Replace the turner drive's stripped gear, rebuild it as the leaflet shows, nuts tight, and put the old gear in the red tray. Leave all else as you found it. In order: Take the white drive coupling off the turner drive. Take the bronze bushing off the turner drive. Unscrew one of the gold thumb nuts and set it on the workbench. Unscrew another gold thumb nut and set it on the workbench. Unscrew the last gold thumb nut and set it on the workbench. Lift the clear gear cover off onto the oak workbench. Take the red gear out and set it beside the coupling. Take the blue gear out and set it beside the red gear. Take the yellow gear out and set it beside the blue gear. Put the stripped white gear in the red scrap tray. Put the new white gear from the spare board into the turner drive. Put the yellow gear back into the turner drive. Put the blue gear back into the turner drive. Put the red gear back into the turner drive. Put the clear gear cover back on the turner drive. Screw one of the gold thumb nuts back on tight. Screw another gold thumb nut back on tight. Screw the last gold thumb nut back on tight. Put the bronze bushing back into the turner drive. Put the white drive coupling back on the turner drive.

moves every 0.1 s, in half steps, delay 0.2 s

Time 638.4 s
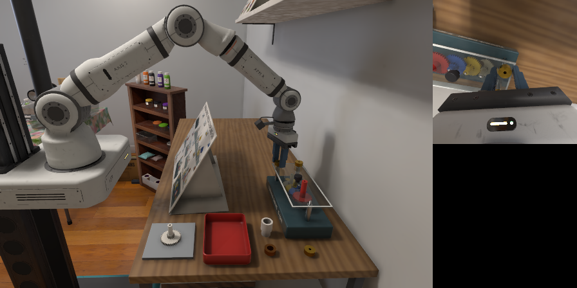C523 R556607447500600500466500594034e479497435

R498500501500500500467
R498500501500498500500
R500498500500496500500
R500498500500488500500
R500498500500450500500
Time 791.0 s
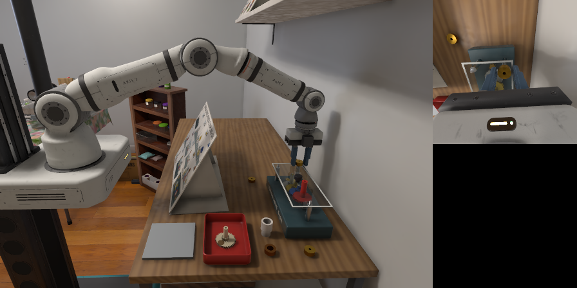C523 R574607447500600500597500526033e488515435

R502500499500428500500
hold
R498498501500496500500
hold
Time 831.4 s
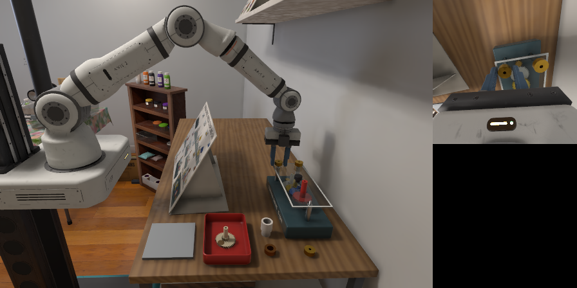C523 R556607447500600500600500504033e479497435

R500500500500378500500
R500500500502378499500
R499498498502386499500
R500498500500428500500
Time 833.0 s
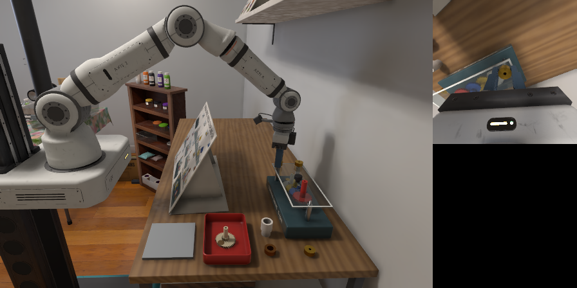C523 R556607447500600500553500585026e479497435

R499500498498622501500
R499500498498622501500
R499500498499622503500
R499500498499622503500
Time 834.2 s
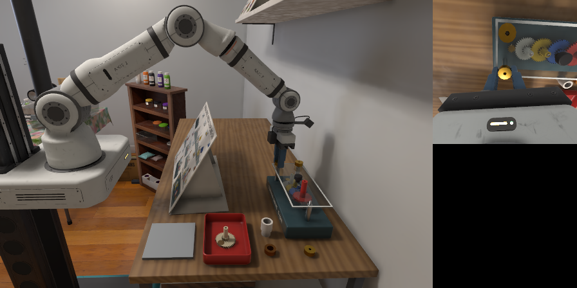C523 R556607447500600500494500400026e479497435

R499500498500622500500
R499500498500622500500
R499500498500622500500
R499500498498622501500
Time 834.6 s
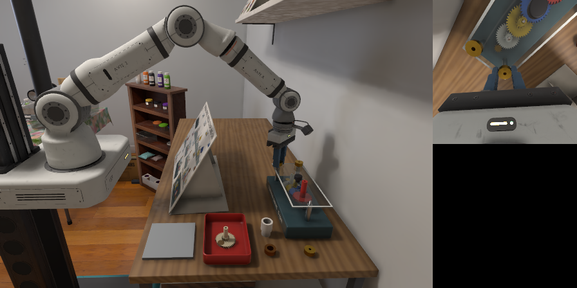C523 R556607447500600500418500442026e479497435

R499500498499622503500
R499500498501622502500
R499500498498622501500
R499500498498622501500
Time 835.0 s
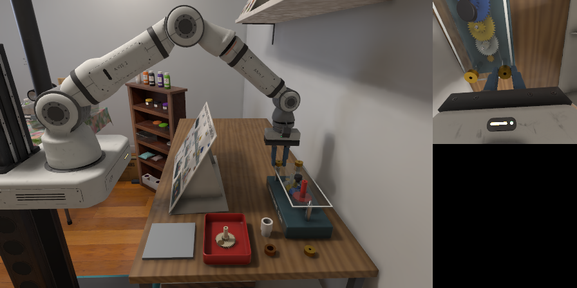C523 R556607447500600500404500527026e479497435

R499500498499614503500
R499500498501574502500
R499500498500530500500
hold
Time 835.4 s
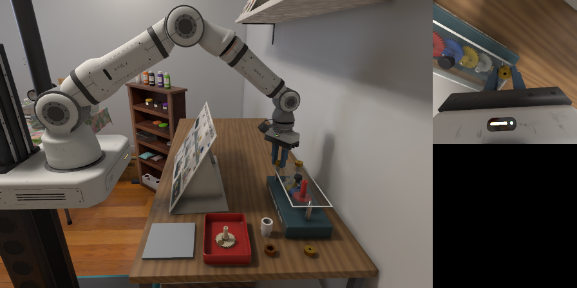C523 R556607447500600500448500585026e479497435

hold
R499500498500496500510
R499500498500488500507
R500500500500450500500
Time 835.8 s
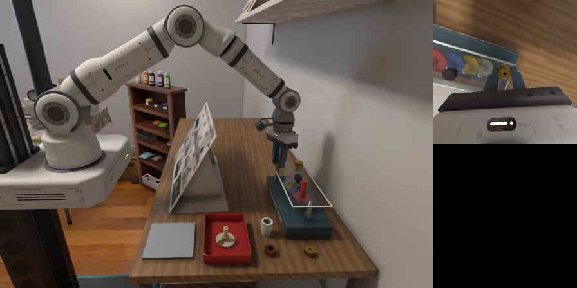C523 R556607447500600500460500592026e479497435

R501500502500406500500
R501498502500384500500
R500498500502378499500
R500498500502378499500
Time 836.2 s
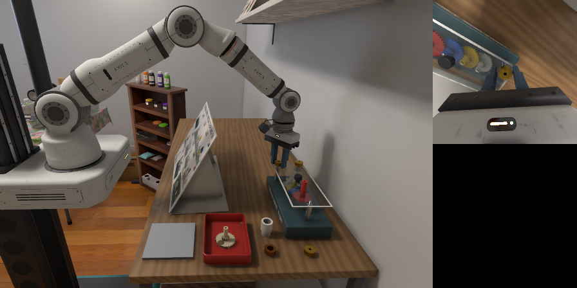C523 R556607447500600500423500564033e479497435

R499500498500378500500
R500500500500378500500
R498500501500378500500
R498498501500378500500
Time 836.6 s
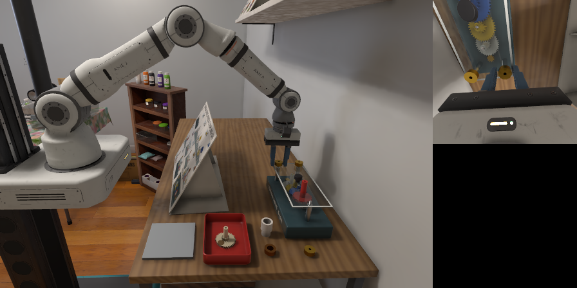C523 R556607447500600500402500482033e479497435

R500498500500378500500
R500500500502378499500
R500500500503378501500
R499498498500378500500
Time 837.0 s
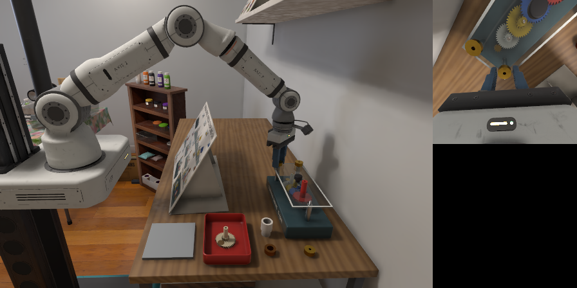C523 R556607447500600500442500418033e479497435

R500498500500378500500
R500500500500376500500
R500500500500376500500
R500500500502378499500
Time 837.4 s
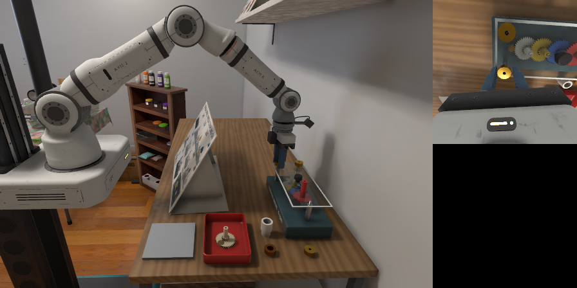C523 R556607447500600500537500407033e479497435

R498498501502378499500
R499498498500378500500
R500500500499378498500
R500500500502378499500
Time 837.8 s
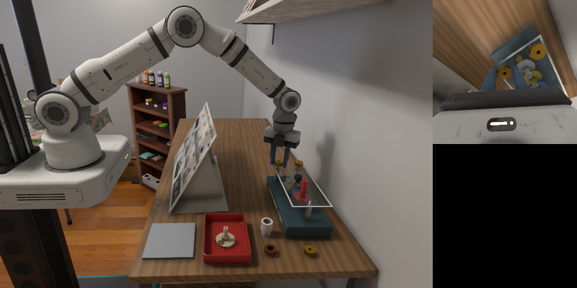C523 R556607447500600500596500471033e479497435

R500498500502378499500
R499498498500378500500
R498500501500378500500
R498500501502378499500
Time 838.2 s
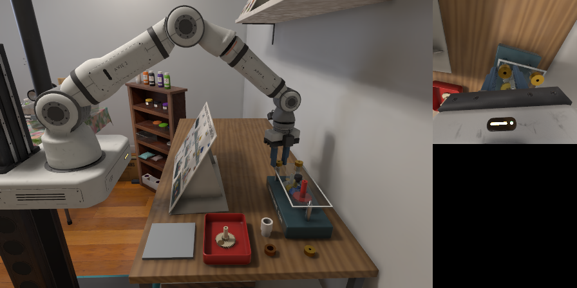C523 R556607447500600500583500555033e479497435

R500500500502386499500
R500498500500426500500
R500500500500472500500
R500500500
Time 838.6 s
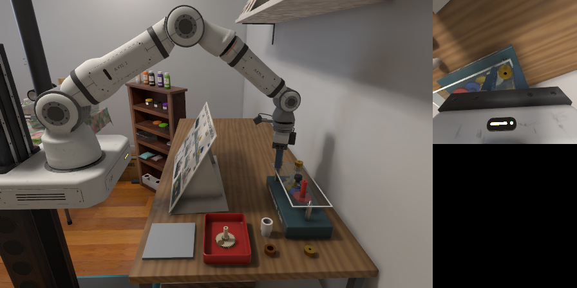C523 R556607447500600500515500599033e479497435

hold
R500498500500500500467
hold
R500500500500502500500
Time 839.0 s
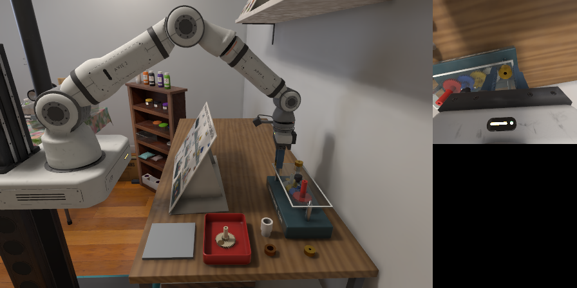C523 R556607447500600500510500599033e479497435

R500500500500504500500
R499500498500514500500
R499500498500550500500
R499500498500590500500
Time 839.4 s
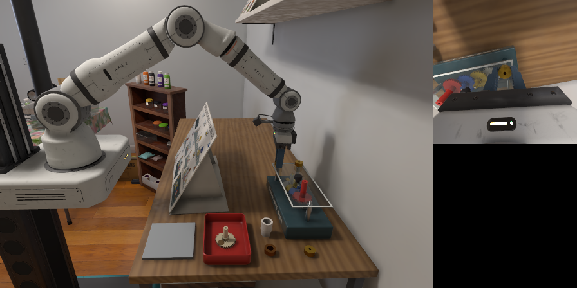C523 R556607447500600500511500599027e479497435

R499500498498612501500
R499500498498620501500
R499500498498622501500
R499500498498622501500
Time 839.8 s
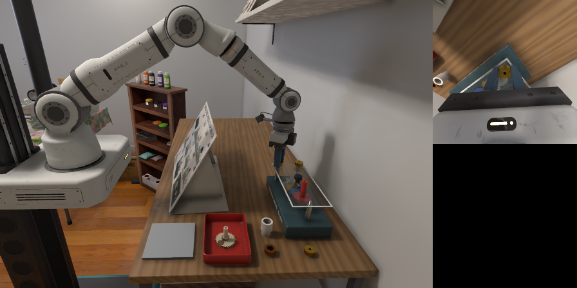C523 R556607447500600500562500579026e479497435

R499500498498622501500
R499500498499622503500
R499500498499622503500
R499500498499622503500
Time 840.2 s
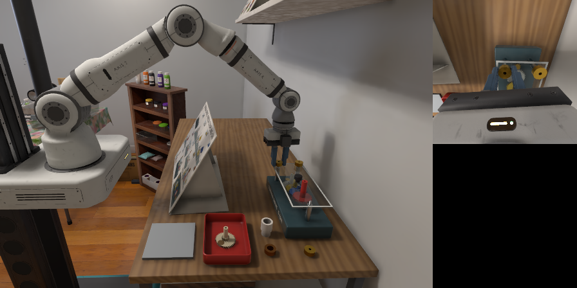C523 R556607447501600500600499491026e479497435

R499500498499622503500
R499500498499622503500
R499500498499624503500
R499500498499624503500
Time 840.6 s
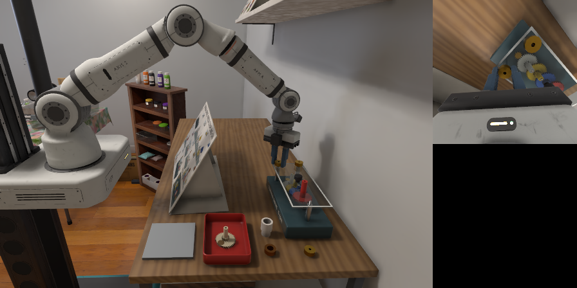C523 R556607447501600500556499417026e479497435

R499500498501622502500
R499500498501622502500
R499500498501622502500
R499500498500622500500
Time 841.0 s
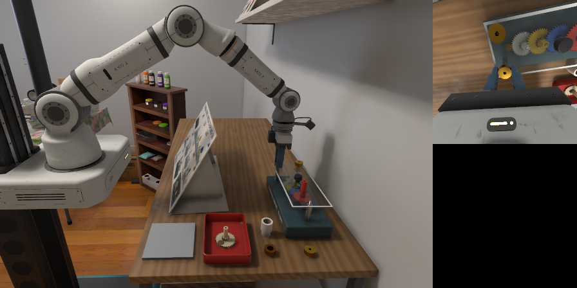C523 R556607447500600500472500404026e479497435

R499500498500622500500
R499500498500622500500
R499500498499622503500
R499500498499624503500
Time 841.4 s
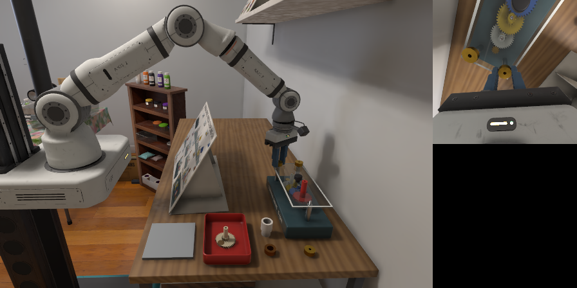C523 R556607447501600500408501461026e479497435

R499500498498624501500
R499500498498622501500
R499500498499622503500
R499500498499614503500
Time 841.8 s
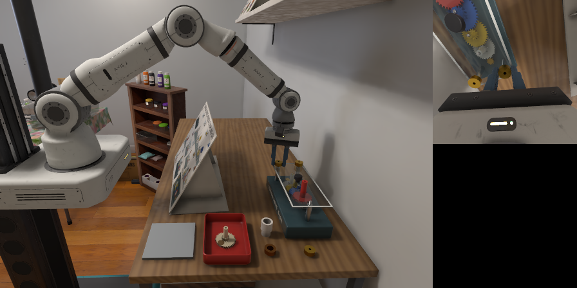C523 R556607447501600500412500547026e479497435

R499500498500574500500
R499500498500528500500
hold
hold
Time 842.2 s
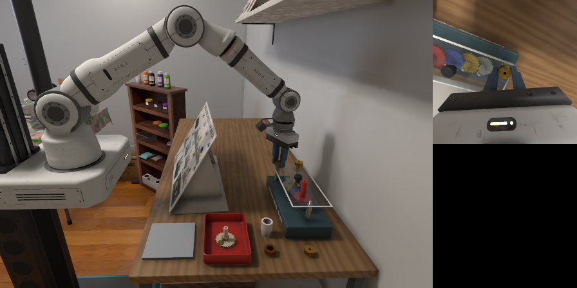C523 R556607447500600500459500591026e479497435

R499500498500498500510
R499500498500490500507
R499500498500456500500
R499500498500418500500
R500500500500396500500
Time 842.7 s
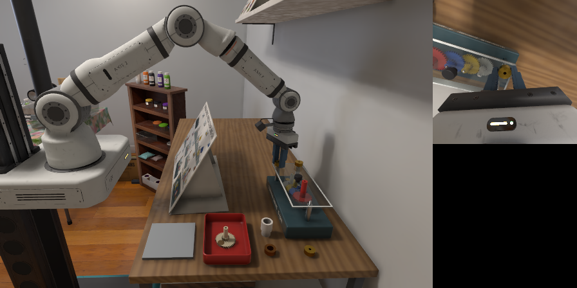C523 R556607447500600500457500590028e479497435

R501500502500392500500
R500500500500392500500
R498498501502392499500
R498498501502392499500
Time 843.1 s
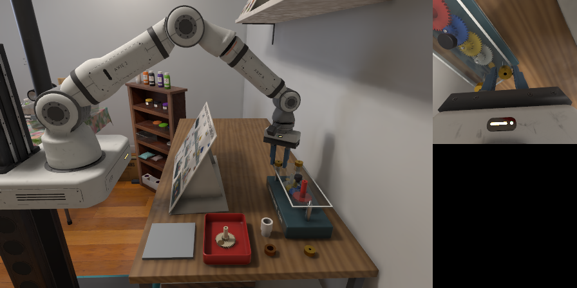C523 R556607447500600500406500535033e479497435

R500500500500392500500
R500500500500392500500
R500500500500392500500
R500498500500392500500
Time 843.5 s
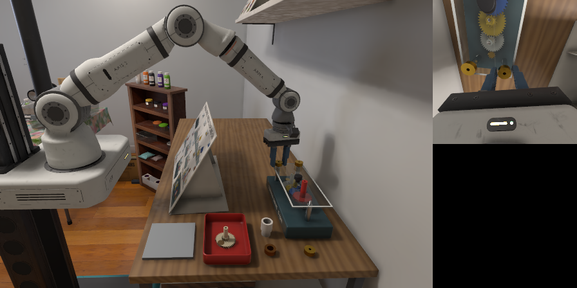C523 R556607447500600500409500459033e479497435

R500500500500390500500
R500500500500390500500
R499500498500392500500
R500498500500392500500
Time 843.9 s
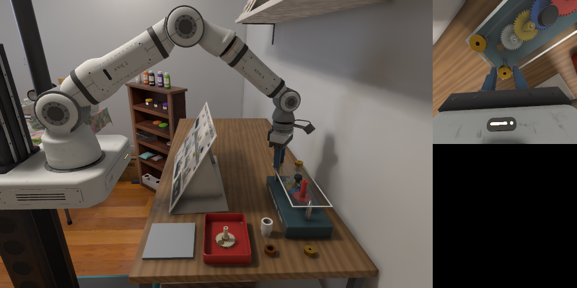C523 R556607447500600500456500410033e479497435

R500500500500400500500
R498500501500436500500
hold
R500498500500496500500
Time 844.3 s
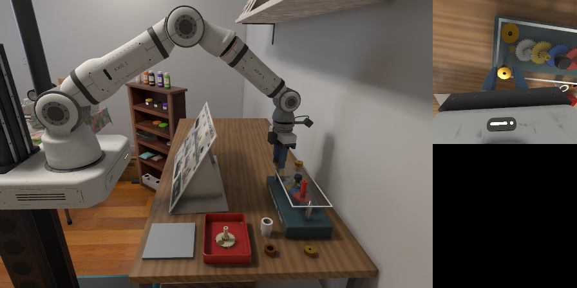C523 R556607447500600500531500405033e479497435

hold
hold
R500500500500502500467
hold
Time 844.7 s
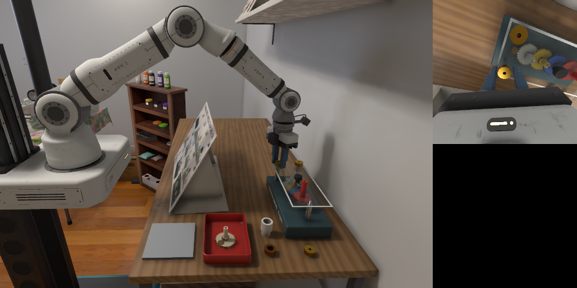C523 R556607447500600500541500409033e479497435

R500500500500504500500
R499500498500512500500
R499500498500544500500
R499500498500580500500
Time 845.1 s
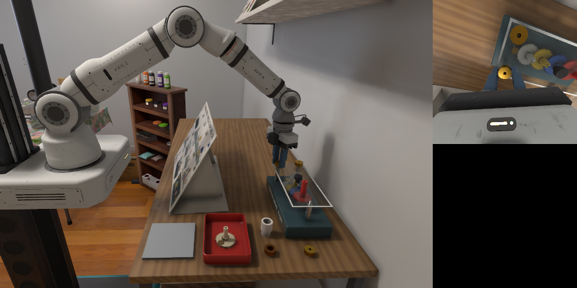C523 R556607447500600500539500408027e479497435

R499500498500600500500
R499498498500608500500
R499498498500610500500
R499498498500610500500
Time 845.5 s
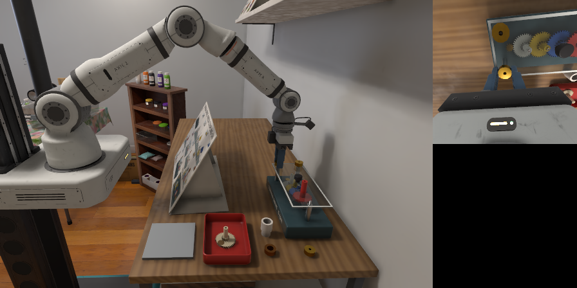C523 R556607447500600500482500402026e479497435

R499498498500610500500
R499498498498610501500
R499498498498608501500
R499498498498608501500
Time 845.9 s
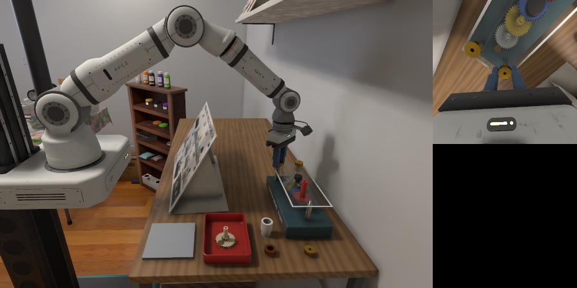C523 R556607447500600500417500444026e479497435

R499498498499610503500
R499498498499610503500
R499498498499610503500
R499498498498602501500
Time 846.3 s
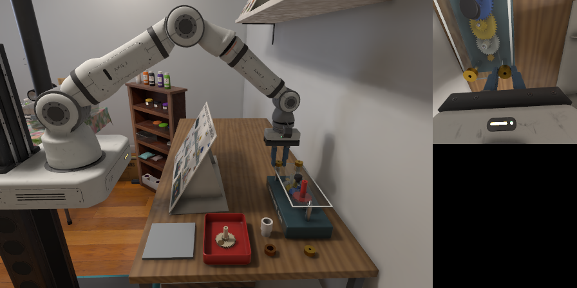C523 R556607447501600500400501509026e479497435

R499498498500566500500
R499498498500528500500
hold
hold
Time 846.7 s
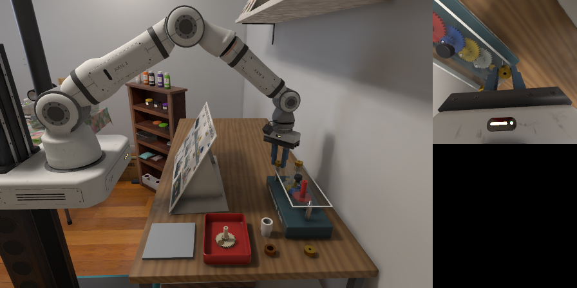C523 R556607447501600500428500569027e479497435

R500498500500504500512
hold
hold
hold
hold
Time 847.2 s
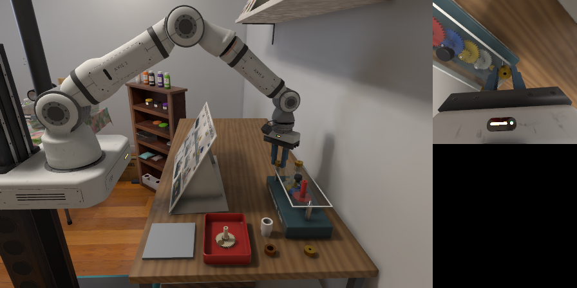C523 R556607447500600500429500570035e479497435

hold
R500480500
R499460498500496500500
R501444486500478500500
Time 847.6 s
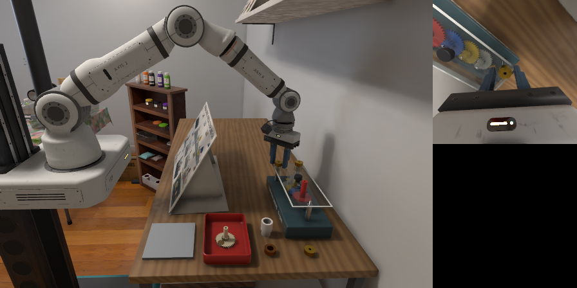C523 R556607447500600500429500571039e479497435

R501442469500456500500
R505450449500422500500
R505460433500396500500
R506474423501382502500
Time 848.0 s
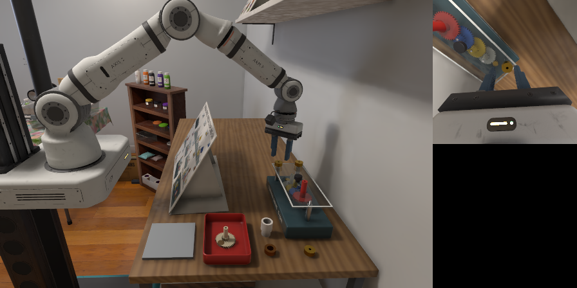C523 R557596443501600500415501553039e475491431

R507482420500380500500
R508490422500380500500
R506492423500378500500
R506496423500378500500
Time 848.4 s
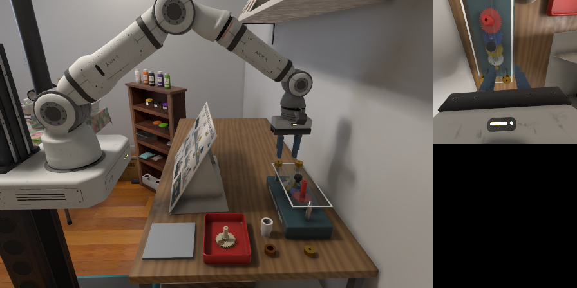C523 R558591427500600500404500472039e475489423

R506496423502378499500
R506500423500380500500
R508504422499380498500
R508510422499378498500
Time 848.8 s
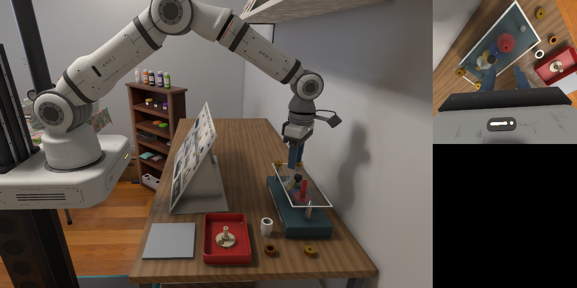C523 R559590412500600500450500413039e475490417

R506516423500378500500
R506524423500378500500
R506536423500380500500
R506554423499382498500
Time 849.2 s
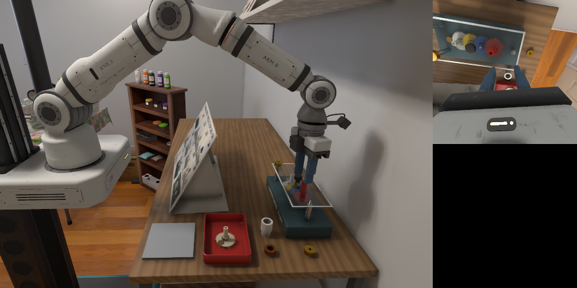C523 R561592396500600500535500406039e477494409

R507572427501388497500
R506590441500408500500
R505600456499430498500
R503598473499456498500
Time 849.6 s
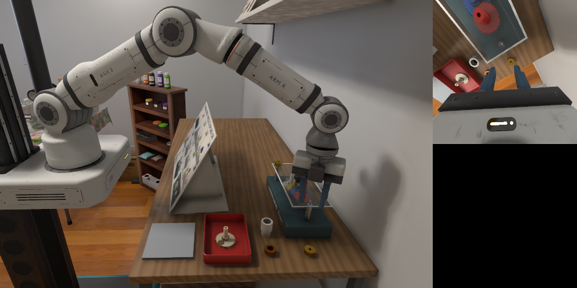C523 R562605378500600501596500472039e482506398

R501586486499476498500
R500562496
R500538500500496500500
R500516500
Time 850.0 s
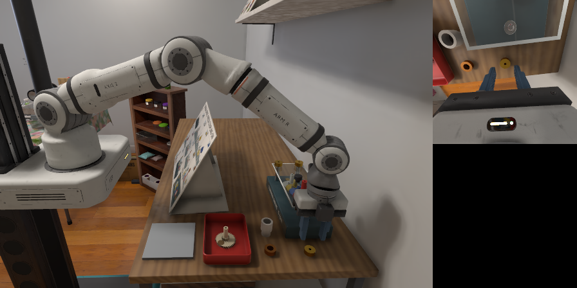C523 R562625373500600500600500501039e486518395

hold
hold
hold
R500512500
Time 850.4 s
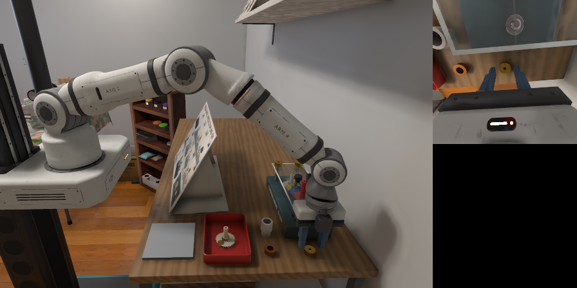C523 R562628373500600500600500502039e486520395

R500524500
R500528500
R500520500
R497512499
hold
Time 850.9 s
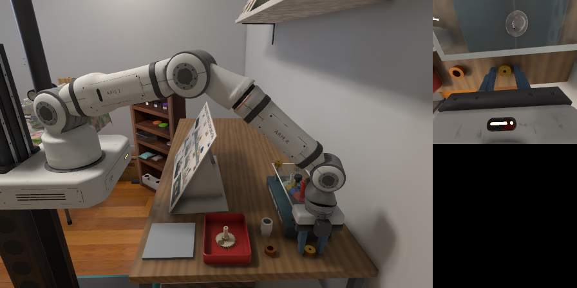C523 R563632373500600500600500502039e487523395

R500500500
hold
R500500500500500500462
hold
hold
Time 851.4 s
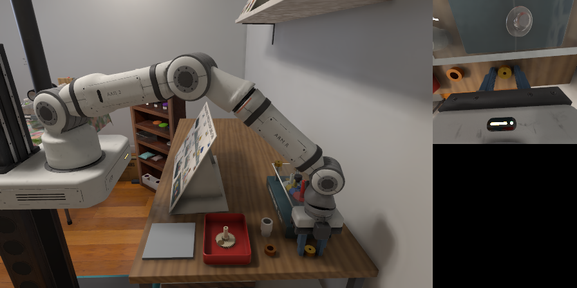C523 R562634373500600500600500502039e487524395

R500498500
hold
hold
hold
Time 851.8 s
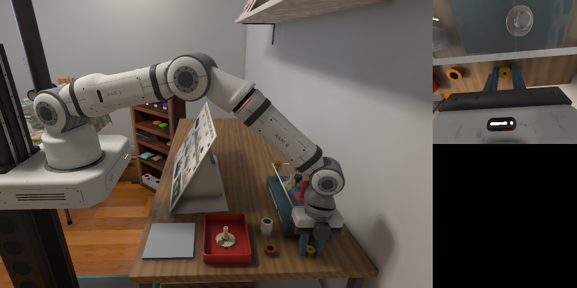C523 R562634373500600500600500502026e487524395

hold
R498478501
R499456503
R500432504500494500500
R501420506500488500500
R502414511500480500500
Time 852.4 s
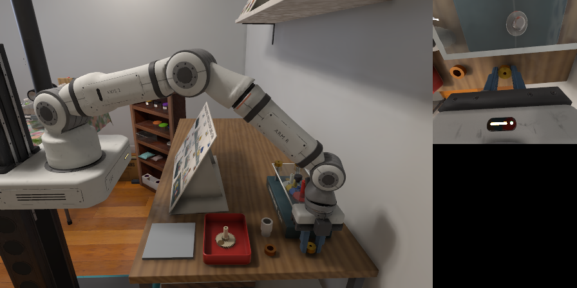C523 R562629373500600500600500502026e487520395

R501414518500470500500
R505418529500450500500
R507428540500432500500
R509448555500412500500
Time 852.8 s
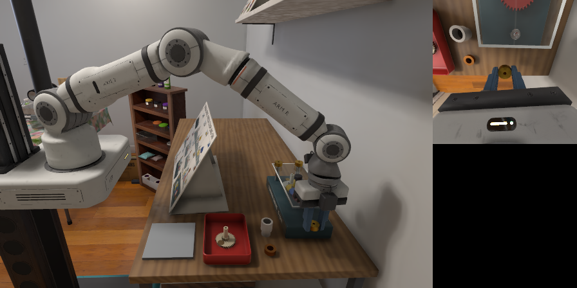C523 R563610376500600500598500520026e482507398

R510466561502400499500
R510488557500408500500
R507502544500426500500
R504512528500454500500
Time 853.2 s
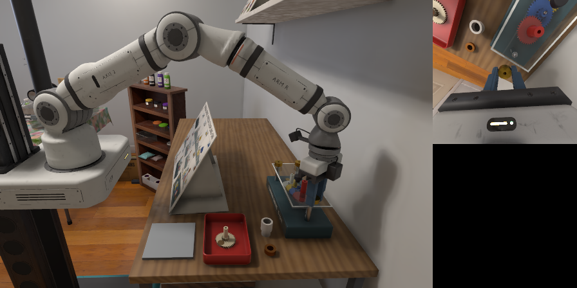C523 R565601386500600500572500569026e481503403

R503516512502478499500
hold
R500504500
R500498500500500500500
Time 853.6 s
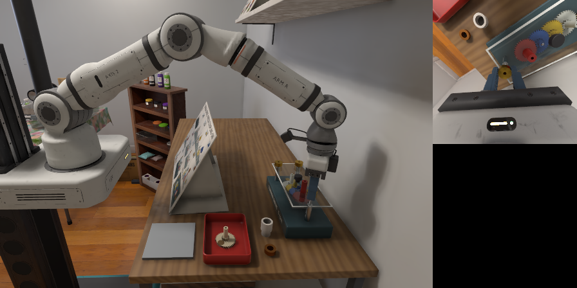C523 R566603393500600500541500591026e482504407

hold
R499500498
R500508500
R500514500
R500514500
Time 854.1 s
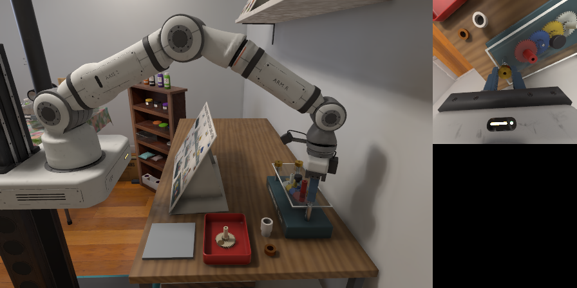C523 R566603393500600500541500591026e483504407

R500510500
R500508500
R500506500
hold
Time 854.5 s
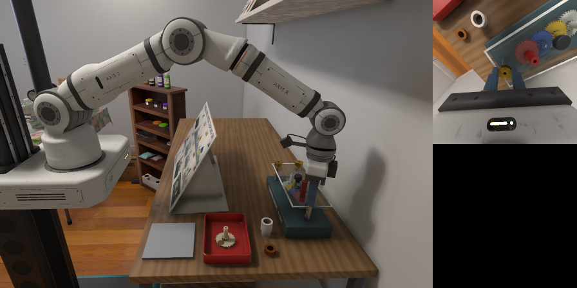C523 R566606393500600500541500591026e483506406

hold
R500500500500548500500
R500500500500598500500
R500500500500620500500
